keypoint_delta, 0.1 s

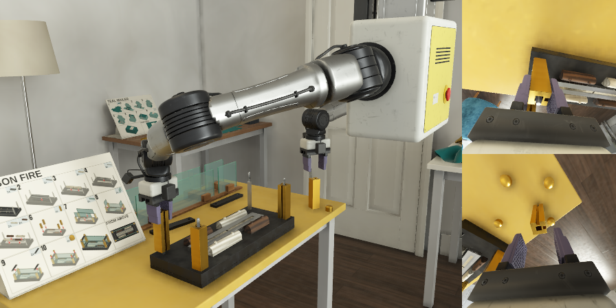R 292 412 1519, 0 100 0, 94 0 33, 50. L -199 421 1086, -1 100 0, 60 0 80, 30. Base. Camera 1369, -1 23 97, 100 3 0

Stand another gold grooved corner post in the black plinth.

R500500500 L500511500508499511491499489 B500500500
